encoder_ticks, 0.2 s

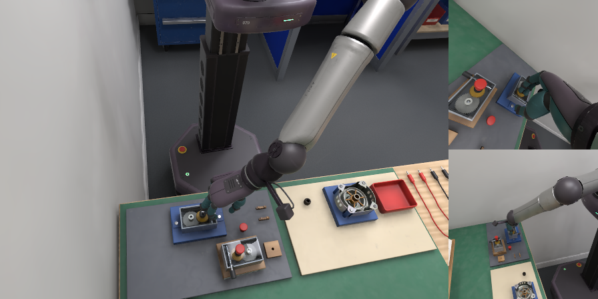R joints -24 80 -46 85 18 30 85, 559 -174 116, 0 -1 -100, -2 -100 1, 30, tips 15 25 125, 24 69 126, 7 70 125, -10 41 66, -21 39 60. Torso joints 902. Camera 806 -297 803, -51 21 -83, 25 97 9
1776,2959,1524,3011,2249,2387,3017,30,15,25,125,24,69,126,7,70,125,-10,41,66,-21,39,60,902

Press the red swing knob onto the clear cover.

1731,3000,1544,2980,2239,2348,3013,30,15,24,125,24,69,126,7,70,125,-10,41,66,-21,39,59,902
